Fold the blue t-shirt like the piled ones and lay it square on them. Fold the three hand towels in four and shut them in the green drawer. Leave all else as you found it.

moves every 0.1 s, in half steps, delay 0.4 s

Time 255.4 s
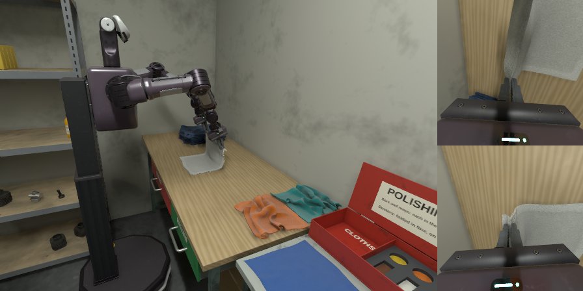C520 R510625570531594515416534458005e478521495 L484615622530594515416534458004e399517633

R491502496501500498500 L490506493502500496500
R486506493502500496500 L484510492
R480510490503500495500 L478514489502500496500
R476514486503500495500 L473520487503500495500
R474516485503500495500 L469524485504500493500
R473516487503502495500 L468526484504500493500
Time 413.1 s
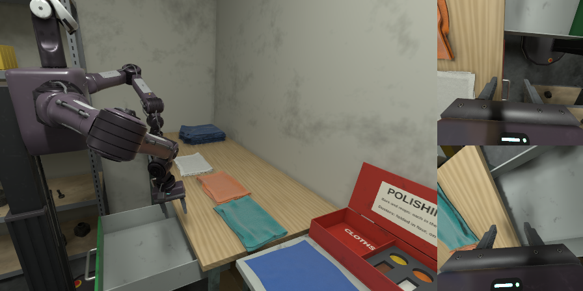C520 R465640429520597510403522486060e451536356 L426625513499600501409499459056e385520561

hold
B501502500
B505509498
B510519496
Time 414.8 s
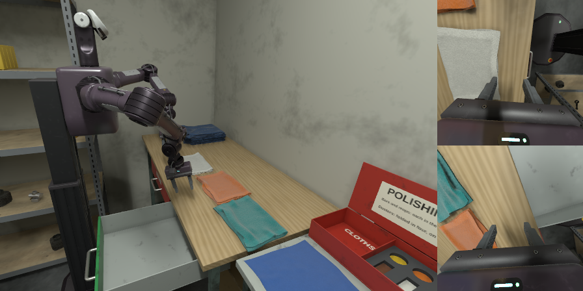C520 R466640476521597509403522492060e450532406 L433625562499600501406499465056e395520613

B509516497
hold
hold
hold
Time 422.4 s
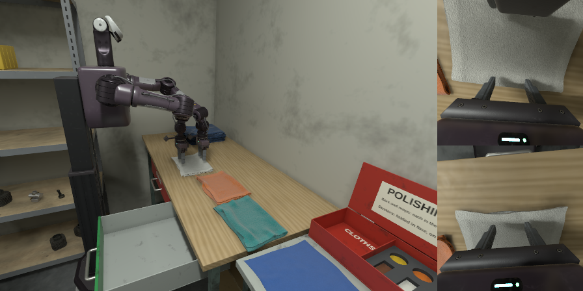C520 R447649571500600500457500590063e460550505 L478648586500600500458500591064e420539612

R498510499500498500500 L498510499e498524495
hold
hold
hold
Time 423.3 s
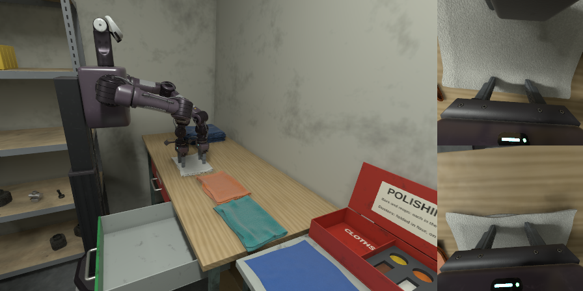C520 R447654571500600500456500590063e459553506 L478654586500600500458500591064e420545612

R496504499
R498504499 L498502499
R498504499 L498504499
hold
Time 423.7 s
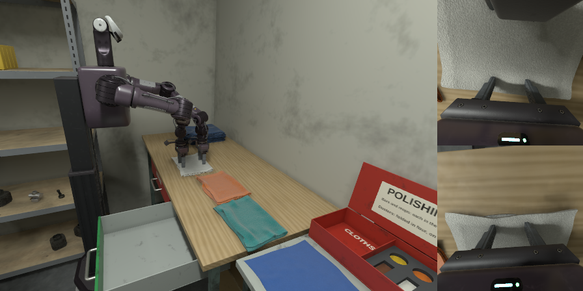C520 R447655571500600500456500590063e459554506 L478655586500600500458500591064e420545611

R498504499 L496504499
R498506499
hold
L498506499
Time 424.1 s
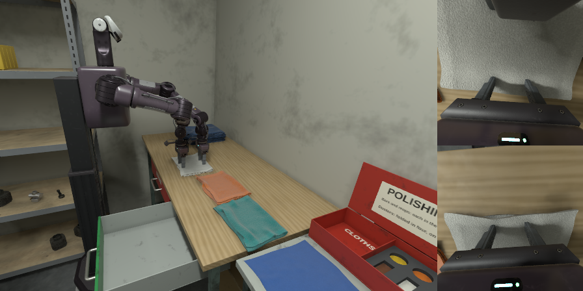C520 R447655571500600500456500590063e458554506 L478655586500600500458500591064e420545611

hold
R498504499500500500495 L496504499500502500493
hold
R498506499 L498506499
L496506499500500500504
hold
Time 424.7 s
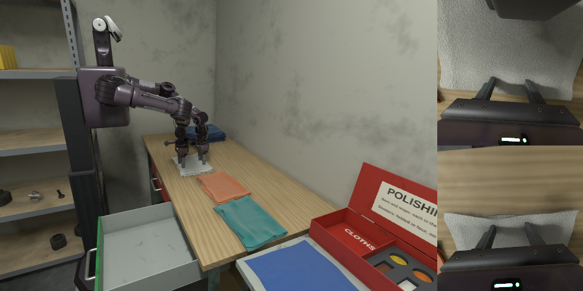C520 R447655571500600500456500590063e458554506 L478655586500600500458500591064e420546611

R499504497
hold
R499506497 L496506499499500502510
R499506497500500500495 L496506499499500502495
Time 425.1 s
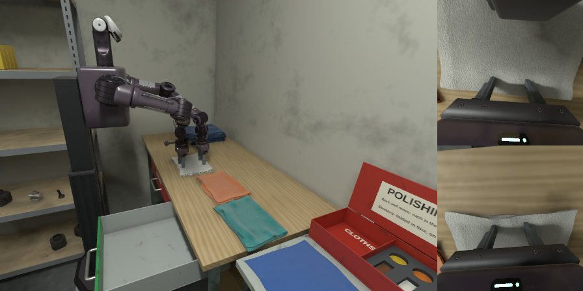C520 R447655572500600500456500590058e458554506 L478656586501600500459500591064e420546611

L496506499500500500490
L496506499500500500490
L496506499500500500490
L496506499500500500495
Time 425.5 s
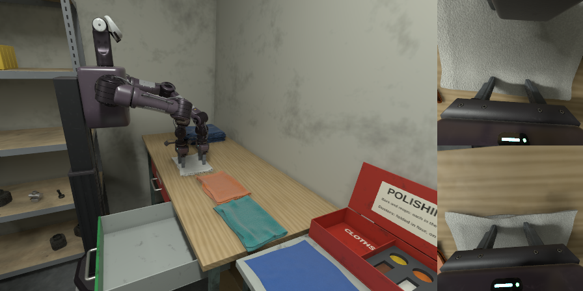C520 R447655572500600500456500590058e458554506 L478656586500600500459500591067e420546611

hold
R497506497500500500495 L496506499500500500495
hold
R500506496500500500495 L496508500500500500495
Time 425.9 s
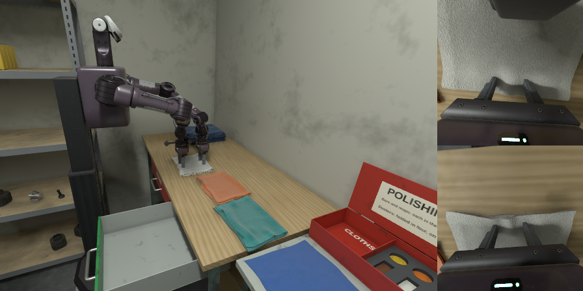C520 R447655572500600500456500590053e458554506 L478656586500600500459500591058e420546610

hold
R497506497498500499495 L496506499499500502495
hold
R499506497499500502495 L496508499502500501495
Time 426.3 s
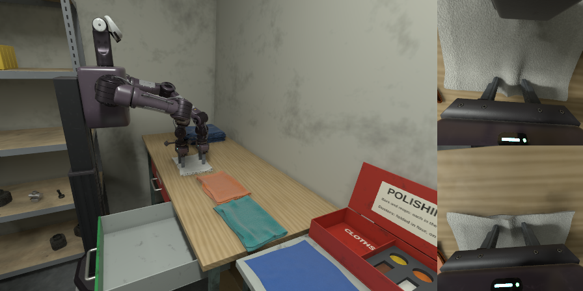C520 R447655572500600500456500590049e458554506 L478656586501600500459500591049e420546611

hold
R500506496500500500495 L496506500500500500495
hold
R499506497498500499494 L496508500500500500494
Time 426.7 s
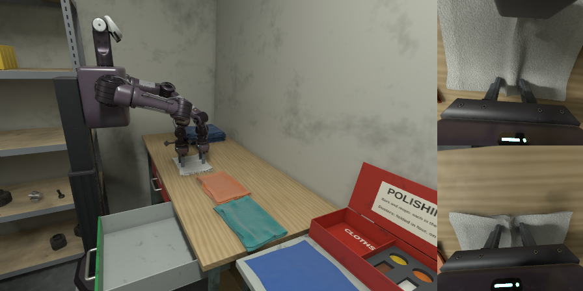C520 R447655572500600500456500590039e458554506 L478656586500600499459501591040e420546610

hold
R497506497500500500495 L496506499500500500495
hold
R498506495500500500494 L496508500499500502494
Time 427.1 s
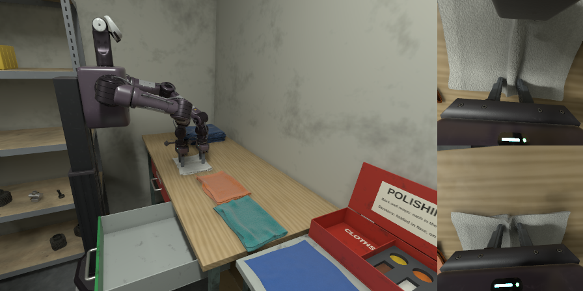C520 R447655572500600500456500590031e458554506 L478656586501600500459500591031e420546610

hold
R498506495497500501494 L496508500502500501494
hold
R497506497500500500495 L496508500500500500492
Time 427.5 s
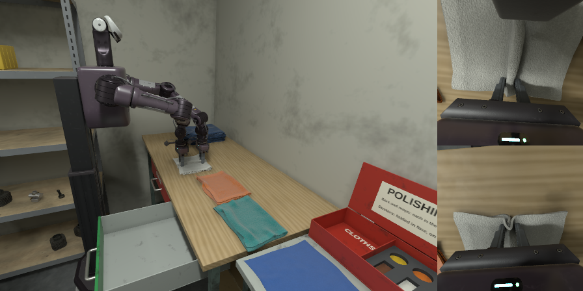C520 R447655572500600500456500590022e458554506 L478656586501600500459500591022e420546611

R497506497500500500500 L496508500500500500492
hold
hold
L496506499
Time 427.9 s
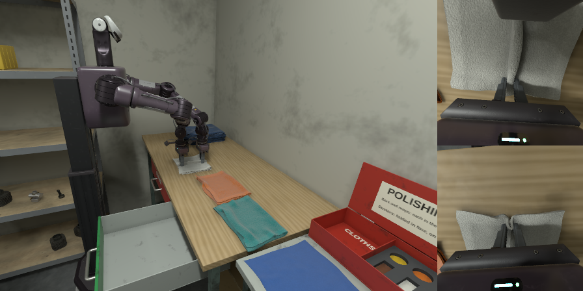C520 R447655572500600500456500590014e458554506 L478656586500600500459500591015e420546610

hold
L496508499
hold
hold
hold
hold
hold
hold
hold
hold
hold
hold
hold
L496506499
hold
L496508499
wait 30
L496506499
R497506497500500500494
R497506497500500500494 L496508499
R497506497499500502494
hold
R495506496500500500495
R495506496498500499495
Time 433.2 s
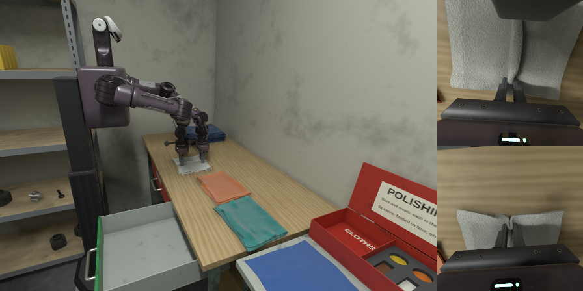C520 R447655572500600500456500590011e458554506 L478656586501600500459500591012e420546610

R497506497497500501495
R497506497499500502500
hold
hold
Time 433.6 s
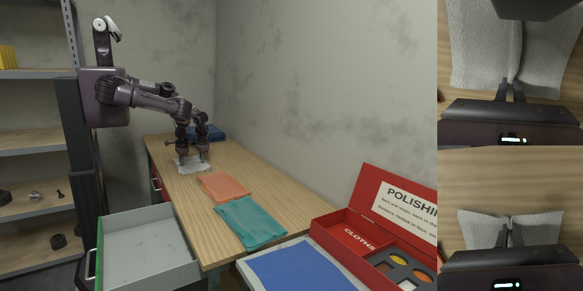C520 R447655572500600501456500590009e459554506 L478656586501600500459500591012e420546610

hold
hold
L496504499
R495502496 L496502499
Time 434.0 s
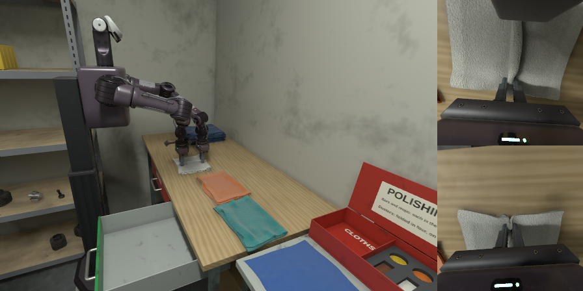C520 R447655572500600500456500590009e458554506 L478656586501600500459500591012e420546610

R495498496 L496498499
R495492496 L496492499
R495486496 L496484499500498500500
R497480497500502500500 L496478499
R497474497 L497474501
R497472497 L498472499
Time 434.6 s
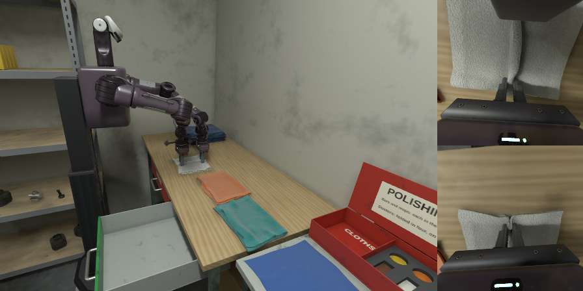C520 R447655572500600500456500590009e459554506 L478655586500600500459500591012e420545611

R499470497500502500500 L498468499
R499468497 L498466499499498502500
R497466497 L496466500
R497462497500498500500 L496462499500498500495
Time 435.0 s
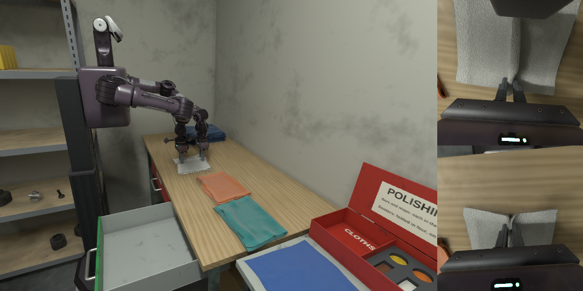C520 R447650571500600500457500590009e460553505 L478651586500600500458500591012e420543613

R498460495 L496458499500496500495
R498458495498496499500 L496458499502496501495
R498458493e505472498 L496458499502496501500
R498460493499496502500e507460498 L496460499500496500500
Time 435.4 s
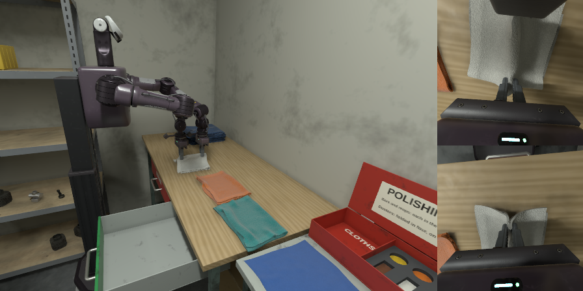C520 R447643571500600500457500590009e461550504 L478643586499600499457500590010e419539615

R499462491499492502500e507456498 L496462500500492500500
R500466489500488500500e505466498 L494466500500488500500
R500468489500486500500e504460495 L494466500501486498500
R501470485500486500500e505456493 L492470499500486500500
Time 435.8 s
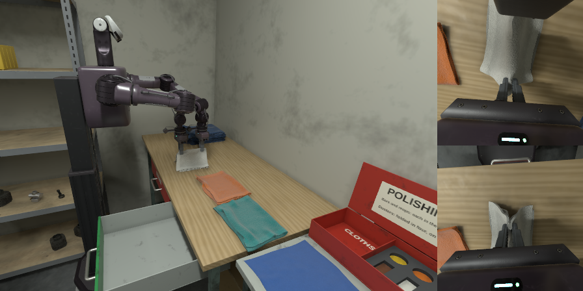C520 R447634570500600500455500589009e462545503 L478634586499600500455500589009e418534617

R501472485500486500500e504460491 L494472500500486500500
R501474485500486500500e501468492 L494474500500486500500
R501478485500488500500e501472492 L492478499502488501500e501484496
R500484487499490502500e501476492 L494482498500492500500e501478496
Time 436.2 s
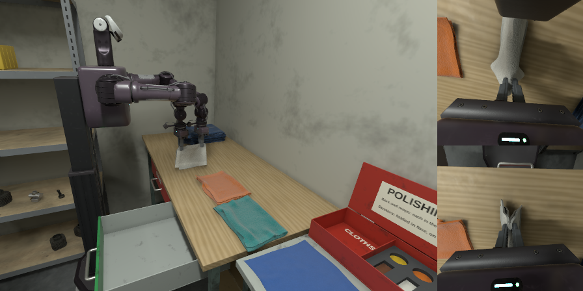C520 R447627568500600500447500585009e464535501 L477627586500600500447500585008e417530620

R500490489500492500500e500484496 L496490499500494500500e501482496
R498494493 L496494500e502490494
hold
hold
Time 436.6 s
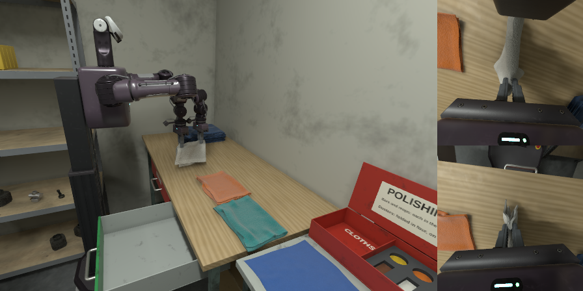C520 R448622565500600500440500580009e464527499 L476622586500600500440500580008e416527621

hold
R497498497
hold
hold
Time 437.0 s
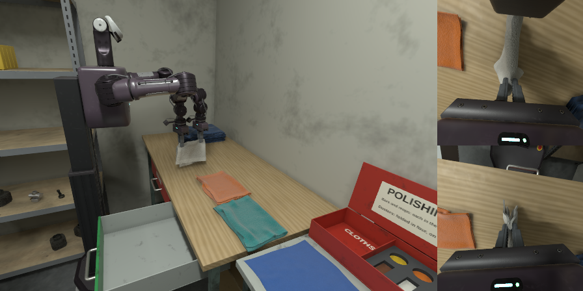C520 R448621564500600500439500579009e464525498 L475621586500600500438500579008e416524621

hold
hold
hold
hold
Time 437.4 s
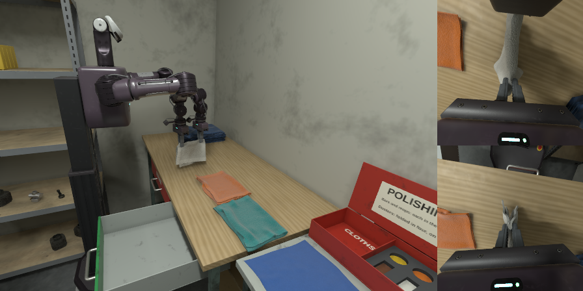C520 R448621564500600500439500579009e464525498 L475621586499600500438500579008e416524621

hold
hold
hold
hold
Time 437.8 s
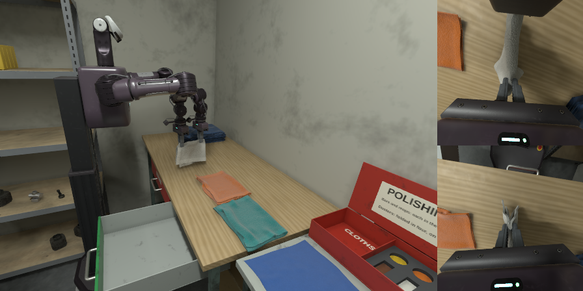C520 R448621564500600500439500579009e464525498 L475621586499600500438500579008e416524621

hold
hold
R499498497500496500500 L496498499500496500500
R500496496500492500500 L496496500501494498500
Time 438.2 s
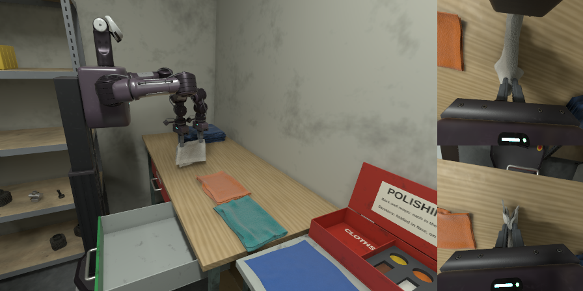C520 R448621564500600500439500579009e464525498 L475621586499600500438500579008e416524621

R503494493498488499500 L493494502501490498500
R504494489498484499500 L492494504499484497500
R507494488498480499500 L490494505499480497500
R509492486499478497500 L488492504499478497500
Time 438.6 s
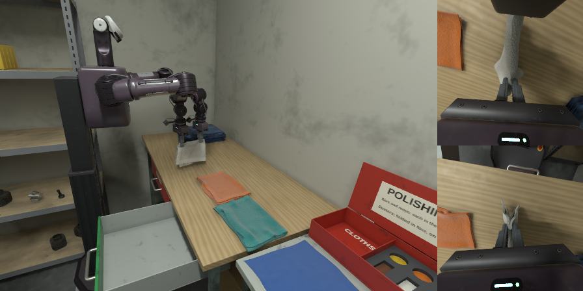C520 R449621564500600500437500578009e464525498 L475621586499600500437500578008e416524621

R510490485499474497500 L487490506499474497500
R511490483499472497500 L485490505499472497500
R513490483497470497500 L484492503499472497500
R513492483497468497500 L486492503499472497500
